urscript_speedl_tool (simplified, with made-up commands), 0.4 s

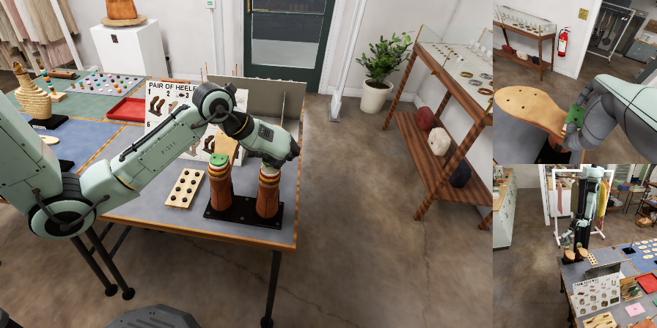R 73 466 568, 6 93 35, 98 0 -18, 27, tips 22 25 130, 23 87 131, 8 54 76, -13 52 67. Base. Camera 714, 0 65 76, 100 -1 0

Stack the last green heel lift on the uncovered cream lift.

speedl(in_tool([-0.005, -0.004, 0.016, -0.05, -0.01, 0.02]), a=5)
rq_move(230)
set_thumb([0.000, 0.000, 0.000])
set_index([0.000, 0.000, 0.000])
set_middle([0.000, 0.000, 0.000])
set_ring([0.000, 0.000, 0.000])
set_base([0.000, 0.000, 0.000])
